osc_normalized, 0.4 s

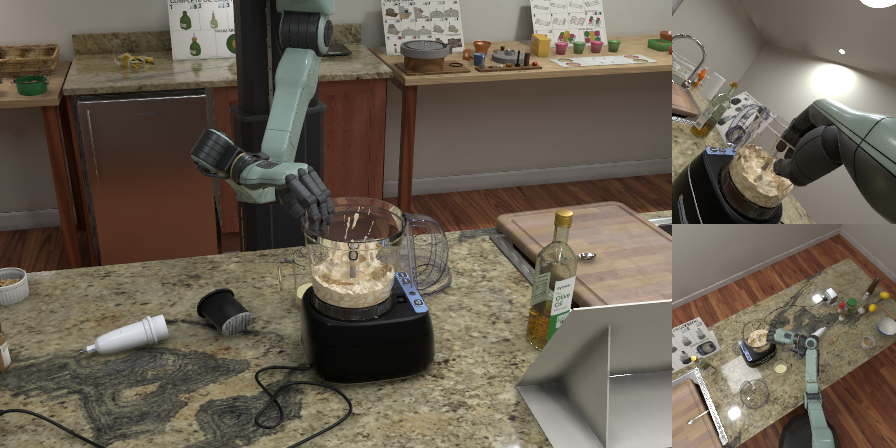R 685 -251 255, 56 32 -76, 67 36 64, 10, tips 18 43 148, 27 75 149, 5 69 150, -17 76 145. Base. Camera 1835 -789 873, -80 40 -44, 44 90 1

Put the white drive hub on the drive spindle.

[0.000, 0.000, 0.000, 0.000, 0.000, 0.000, 0.40, 0.004, -0.059, 0.004, 0.003, 0.049, 0.007, 0.000, 0.050, 0.000, 0.006, 0.040, 0.000, 0.000, 0.000, 0.000]
